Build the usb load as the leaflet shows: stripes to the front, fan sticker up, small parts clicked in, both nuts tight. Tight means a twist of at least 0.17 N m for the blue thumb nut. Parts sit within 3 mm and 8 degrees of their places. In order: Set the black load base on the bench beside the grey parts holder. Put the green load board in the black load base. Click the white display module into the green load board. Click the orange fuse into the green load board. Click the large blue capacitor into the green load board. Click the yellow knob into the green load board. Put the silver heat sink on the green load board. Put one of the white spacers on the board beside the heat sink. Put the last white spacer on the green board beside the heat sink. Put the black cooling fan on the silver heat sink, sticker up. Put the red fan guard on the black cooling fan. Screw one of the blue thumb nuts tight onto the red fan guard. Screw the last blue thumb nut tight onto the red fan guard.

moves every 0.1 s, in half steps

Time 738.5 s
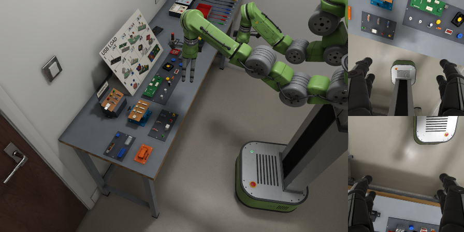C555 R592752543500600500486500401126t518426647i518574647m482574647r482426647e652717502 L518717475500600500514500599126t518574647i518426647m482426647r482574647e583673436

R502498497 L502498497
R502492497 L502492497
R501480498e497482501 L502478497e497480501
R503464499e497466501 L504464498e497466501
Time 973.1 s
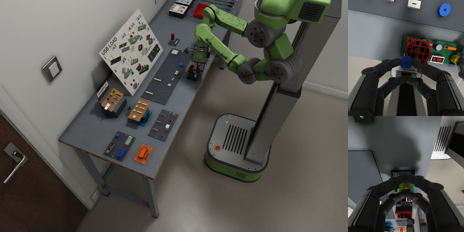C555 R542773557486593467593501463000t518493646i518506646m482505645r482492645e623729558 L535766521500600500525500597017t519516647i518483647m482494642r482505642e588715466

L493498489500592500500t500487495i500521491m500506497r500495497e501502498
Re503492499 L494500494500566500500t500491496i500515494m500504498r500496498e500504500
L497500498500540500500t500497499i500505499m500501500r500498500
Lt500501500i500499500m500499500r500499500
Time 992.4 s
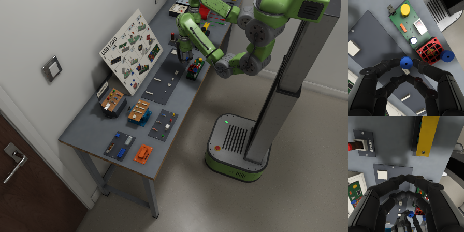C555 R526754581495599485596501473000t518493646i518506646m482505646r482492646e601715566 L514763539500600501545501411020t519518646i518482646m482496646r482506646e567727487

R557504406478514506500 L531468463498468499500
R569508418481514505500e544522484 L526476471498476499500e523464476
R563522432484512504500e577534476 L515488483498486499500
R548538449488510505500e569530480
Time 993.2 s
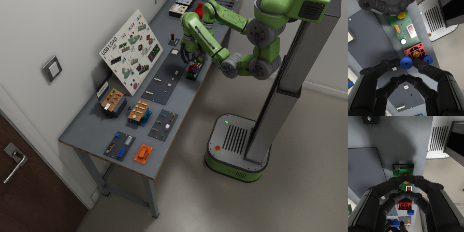C555 R541766557487594469592500460000t518493646i518506646m482505646r482492646e622727558 L519757532501600500563499422020t519518646i518482646m482496646r482506646e571721482

R503540499
R503526499
R503518499
R503518499r500503499
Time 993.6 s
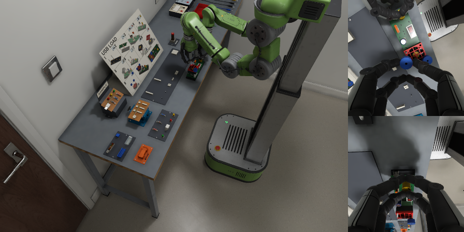C555 R541773557486594469592500460000t518493646i518506646m482506645r482493645e623728558 L520757532500600500563500422020t519518646i518482646m482496646r482506646e572721482

R503518499
R503518499
hold
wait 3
L497502501
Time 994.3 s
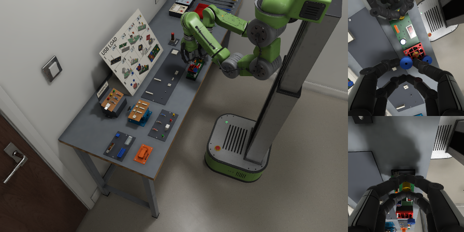C555 R541773557485594468592501460000t518493646i518506646m482506645r482493645e623729558 L520757532500600500563500422020t519518646i518482646m482496646r482506646e571721482

hold
hold
hold
L503508502
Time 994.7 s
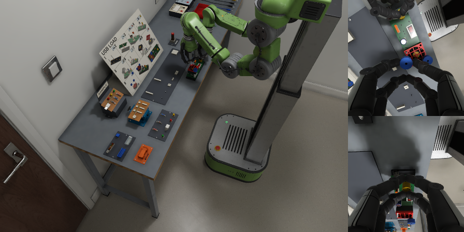C555 R541773557485594468592501460000t518493646i518506646m482506645r482493645e623729558 L520757532500600500563500422020t519518646i518482646m482496646r482506646e571722482

L507520504501500498500e507508495
L509530505e510508492
L507536504e510508492
L503530502
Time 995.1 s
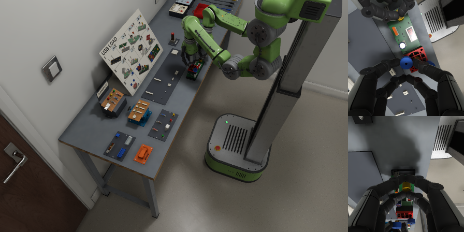C555 R541773557485594468592501460000t518493646i518506646m482506645r482493645e623729558 L521764533501600500563499422020t519518646i518482646m482496646r482506646e573723481

L501520503
L499514502
L500512500
hold
